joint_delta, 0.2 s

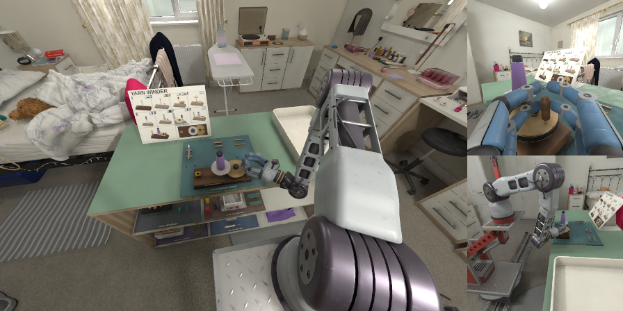R joints 28 74 127 100 99 -112, 685 43 900, 64 76 9, 76 -65 1, 5, tips 18 -11 144, 18 10 144, -18 14 146, -18 -14 146. Torso joints 488. Base. Head -10 49. Camera 248 176 1456, 65 -11 -75, -17 -98 0

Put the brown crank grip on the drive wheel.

R500500500500500500495t500512495i500484492m500477490r500524489 B500500500 E500500
